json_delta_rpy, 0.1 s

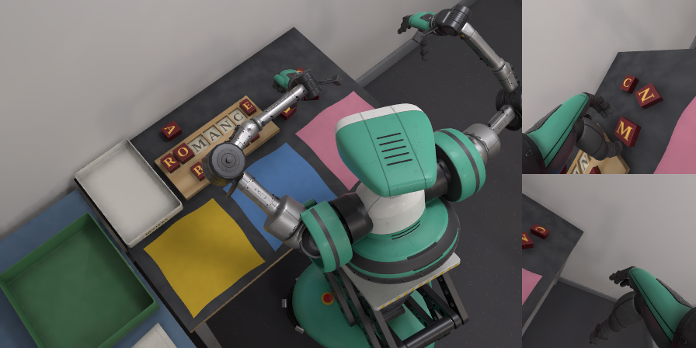R 495 -348 179, 0 0 -100, 100 0 0, 96, tips 15 -12 123, 21 106 124, 4 106 125, -13 107 122, -28 104 102. L 566 37 87, 4 18 -98, -98 21 0, 54, tips 15 -12 124, 24 -81 125, 7 -81 126, -10 -40 66, -21 -39 59. Base. Camera -265 517 1520, 40 -18 -90, -47 -88 -4

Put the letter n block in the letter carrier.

{"left": {"position": {"x": 3.6, "y": -19.1, "z": -0.9}, "rotation": {"roll": -0.3, "pitch": 0.2, "yaw": -2.9}}}
